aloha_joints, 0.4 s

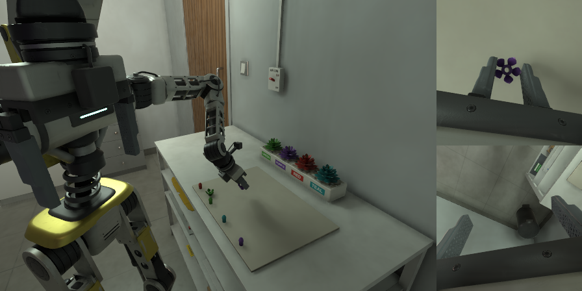R joints 145 48 -114 110 -51 97 -124, 348 -203 451, 0 0 -100, 0 100 0, 110. L joints 81 65 -126 124 -149 78 134, 354 363 71, 32 44 -84, 81 -58 0, 33. Torso joints 468. Base. Camera 583 -373 583, -37 83 -41, 92 38 -5
[1.419, 1.141, -2.191, 2.157, -2.593, 1.367, 2.334, 0.30, 2.529, 0.841, -1.982, 1.916, -0.890, 1.695, -2.156, 1.00, 0.468, 0.000, 0.000, 0.000]

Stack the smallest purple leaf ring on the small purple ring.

[1.528, 1.352, -2.133, 1.977, -2.481, 1.151, 1.935, 0.26, 2.528, 0.841, -1.982, 1.917, -0.890, 1.695, -2.156, 1.00, 0.468, 0.000, 0.000, 0.000]
